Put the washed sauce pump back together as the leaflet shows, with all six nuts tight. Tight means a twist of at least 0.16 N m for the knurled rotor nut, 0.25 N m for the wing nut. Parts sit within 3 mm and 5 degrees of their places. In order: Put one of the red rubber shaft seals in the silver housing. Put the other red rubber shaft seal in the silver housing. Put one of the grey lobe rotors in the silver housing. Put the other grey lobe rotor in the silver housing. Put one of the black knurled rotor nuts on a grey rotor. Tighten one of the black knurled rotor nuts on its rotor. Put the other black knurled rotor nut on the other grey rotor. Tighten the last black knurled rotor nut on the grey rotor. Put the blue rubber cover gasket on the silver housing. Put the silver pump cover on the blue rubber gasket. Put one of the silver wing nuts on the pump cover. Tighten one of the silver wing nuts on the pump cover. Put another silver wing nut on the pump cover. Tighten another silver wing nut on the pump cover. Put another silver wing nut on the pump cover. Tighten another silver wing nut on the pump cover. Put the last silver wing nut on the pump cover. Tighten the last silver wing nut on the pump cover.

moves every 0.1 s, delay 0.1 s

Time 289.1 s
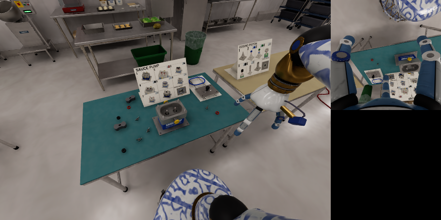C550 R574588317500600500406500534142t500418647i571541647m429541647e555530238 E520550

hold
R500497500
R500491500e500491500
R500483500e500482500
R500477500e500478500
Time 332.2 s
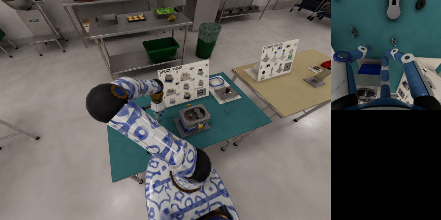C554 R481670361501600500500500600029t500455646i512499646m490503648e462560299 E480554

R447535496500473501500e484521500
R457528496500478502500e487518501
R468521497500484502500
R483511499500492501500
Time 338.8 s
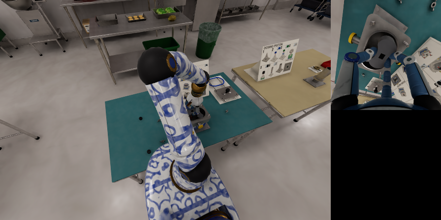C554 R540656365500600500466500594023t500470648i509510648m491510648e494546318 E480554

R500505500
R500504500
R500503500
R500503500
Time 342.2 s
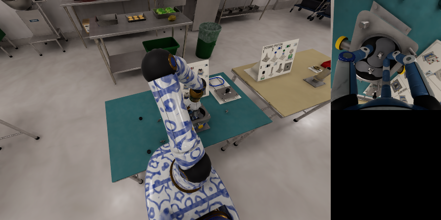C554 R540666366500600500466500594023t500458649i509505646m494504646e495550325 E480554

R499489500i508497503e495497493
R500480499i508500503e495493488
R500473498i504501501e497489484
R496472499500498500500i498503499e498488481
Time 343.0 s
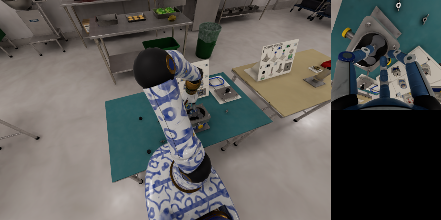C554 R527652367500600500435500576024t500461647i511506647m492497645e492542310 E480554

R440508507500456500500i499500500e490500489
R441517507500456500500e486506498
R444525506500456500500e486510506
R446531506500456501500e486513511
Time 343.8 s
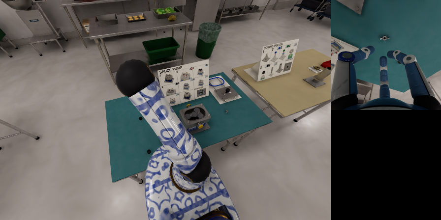C554 R477673372501600500412501452023t500462647i511506647m492497645e479553315 E480554

R448533506500457501500
R450532506500458501500e483528515
R460526505500467501500e486524511
R472518503500477501500e491517508
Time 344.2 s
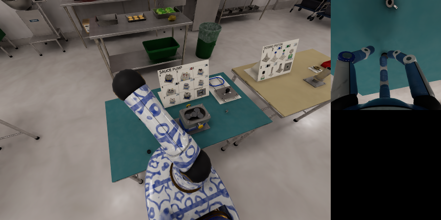C554 R456687374502600499455500410023t500462647i511506647m492497645e471565321 E480554

R486510502501488502500
R496503501501496501500
hold
hold
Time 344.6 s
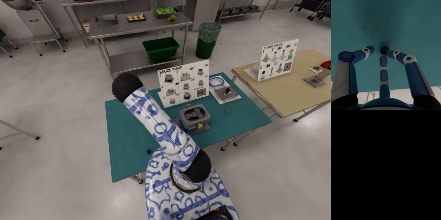C554 R452689375501600500466500406023t500462647i511506647m492497645e470567322 E480554

Rt500512500i511507500m490512502
Rm486515502
R500501500
R500504501m493507500
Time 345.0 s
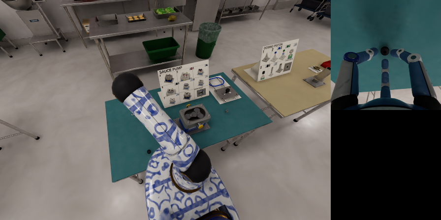C554 R452690375501600500466500406032t500473647i520512647m481510647e470567322 E480554

R499508502500500501500t500501500i502501500
R498513502
R498517501500501501500
R499515500
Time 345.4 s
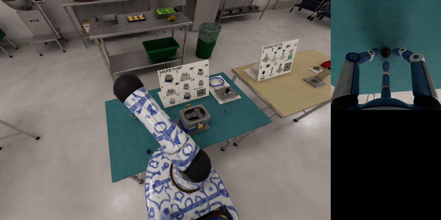C554 R451695375500600500465500406035t500474647i522513647m478513647e469571325 E480554

R500510500
hold
hold
Rt500503500i498498500m502498500
Rt500505500i496497500m504497500
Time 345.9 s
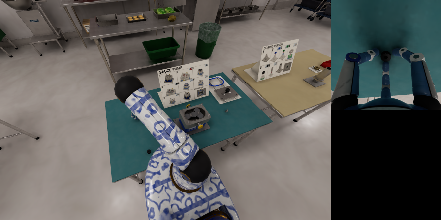C554 R451697376500600500465500406034t500475647i522513647m479513646e469572326 E480554

Rt500505500
Rt500505500i496498500m504498500
Rt500505500i496498500m504498500
Rt500505500i496498500m504498500
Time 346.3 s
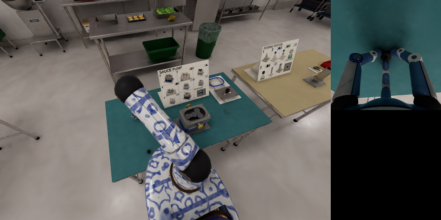C554 R451697376500600500465500406024t500481647i518510647m483510647e469572326 E480554

Rt500502499i498499499m502499499
Rt500504498i494496497m506496497
R500502500t500505497i493496496m507496496
hold
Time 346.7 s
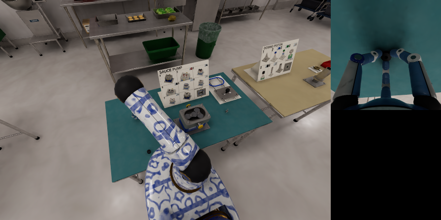C554 R451697376499600500465500406022t500482647i517510646m484510646e469572326 E480554

hold
hold
R500494499
R503486499
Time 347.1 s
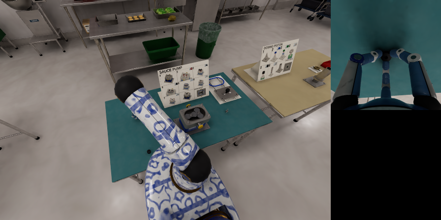C554 R451697375500600500465500406021t500482646i517509646m484510646e469572326 E480554

R517478498
R534472497500501500500e518473494
R546468496e525468493
R552467495499502500500e530468493
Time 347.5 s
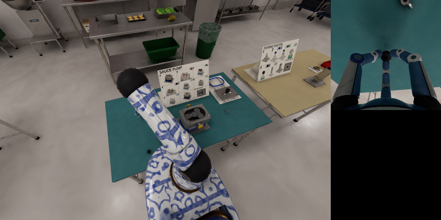C554 R464685374499600501464500407021t500482646i517509646m484510646e477560323 E480554

R555467495
R555467495499502499500
R555467495499502499500
R555467495e538474488
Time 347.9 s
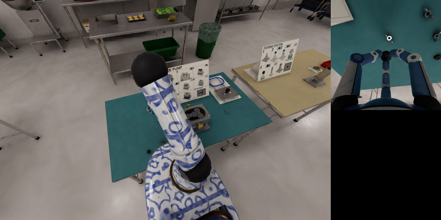C554 R488670372499600501461500408021t500482646i517509646m484510646e493546318 E480554

R555467495499501499500
R556467495499502499500
R556470494499502499500
R558475494499502499500
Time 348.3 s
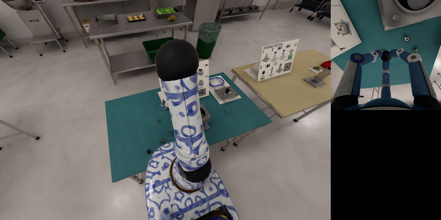C554 R512656370499600501459500409021t500482646i517509646m484510646e508537311 E480554

R561485495499502499500e532493494
R562496495499502499500e536497501
R562504495e537500505
R558508495500502500500e541502505
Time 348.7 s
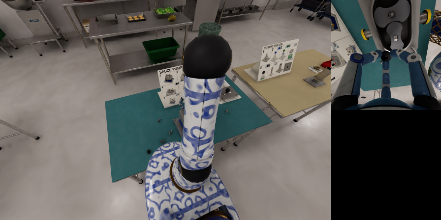C554 R539653368499600500457499410021t500482646i517509646m484510646e524535311 E480554

R546511495e538505505
R532513496500501499500e529506505
R517509498e516504503
Ri493498497m505495497
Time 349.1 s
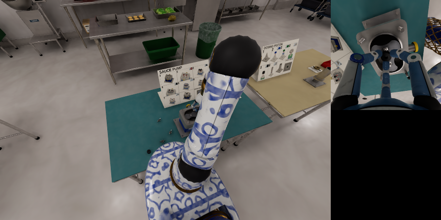C554 R554658366499600500455499411021t500482646i517509646m484510646e537537312 E480554

hold
R500500500
hold
R500500501500497500500
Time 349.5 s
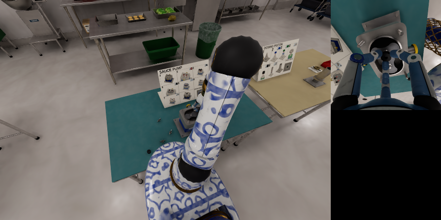C554 R555658366499600500455500411022t500482646i516510646m483509646e537537313 E480554

R499500501500493500500i495497498m507497497
R499500501500492499500
R499500501501492499500
R499501501501494500500e515501496
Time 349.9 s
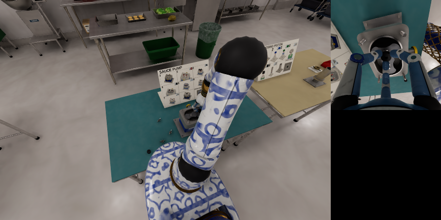C554 R554658367500600500466500406022t500482646i517510646m484510646e540537312 E480554

R500503500
R501504500
R499504500e506503502
R500504500e508503501
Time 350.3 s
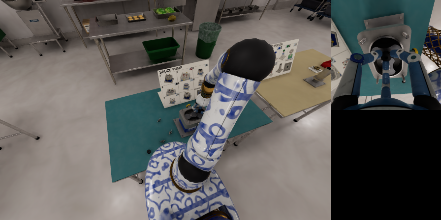C554 R554660367500600500468500405022t500482646i517510646m484510646e544538312 E480554

R501504500e506503502
R500503500
hold
R500500500
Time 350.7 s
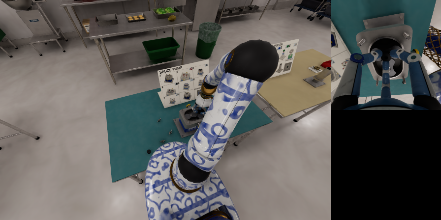C554 R554661367500600501468501405022t500482646i517510646m484510646e545539312 E480554

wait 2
R500501500
R500502500
R500503500e506502501
R500503500e508503500
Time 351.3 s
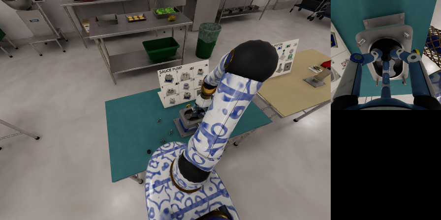C554 R554662367500600501468501405022t500482646i517510646m484510646e546539312 E480554

Ri494496497
hold
hold
R500501500500522500500
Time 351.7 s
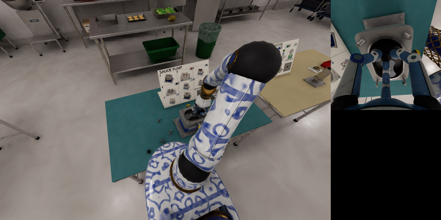C554 R554662367500600501468501405021t500482646i517510646m484510646e547539312 E480554

R500501500500545500500
R500501500500552500500
R501501500500553500500
R500501500500553500500i493498498m505495498
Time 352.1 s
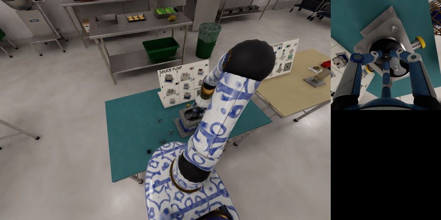C554 R554662367500600500418500443021t500482646i517509646m484510646e542539314 E480554

R500501501500553500500
R500501501500553500500
R500501500500553500500
R500501500500553500500i492499497m504495498
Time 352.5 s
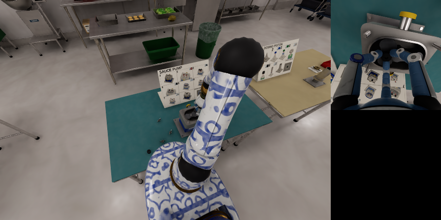C554 R554662367500600500402500520021t500482646i517509646m485510646e538539316 E480554

R500501501500554500500
R500501501500553500500
R500501501501553500500
R500501501501553500500
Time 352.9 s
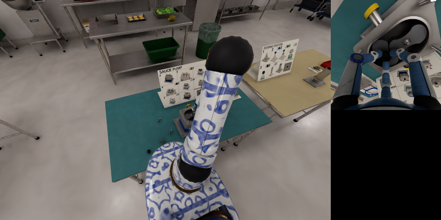C554 R554662367500600500447500585021t500482646i517509646m484509646e533539317 E480554

R500500501500553500500
R500501501500553500500
R500501501500553500500
R500500501500553500500
